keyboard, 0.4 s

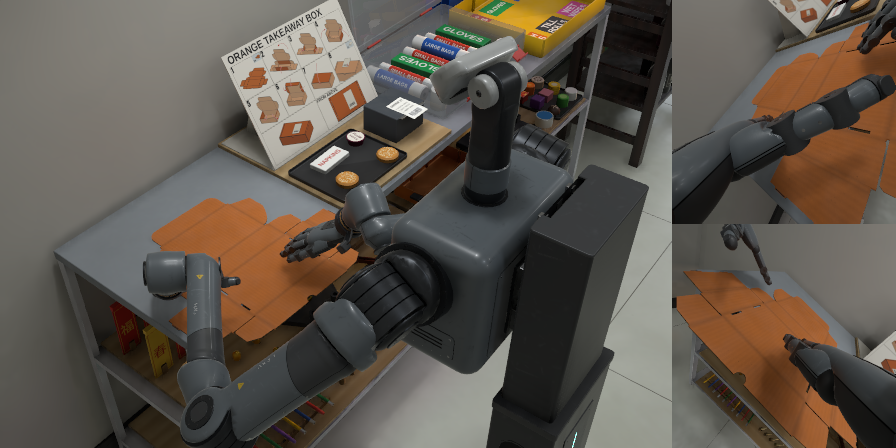R -45 1172 1237, 7 100 -3, -85 8 52, 27, tips 58 103 74, 33 143 97, 6 151 104, -22 144 97. L -326 1177 1122, 6 100 -7, 31 -9 -95, 96, tips 124 -4 34, 34 -144 95, 6 -153 102, -22 -144 97. Base. Camera 2002, -1 65 76, 100 2 0

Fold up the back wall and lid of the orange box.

R> d17 f27 s85 i6 e4 j8 L> a62 f14 s3 i8 e14 j2 middle 0 -3 -4
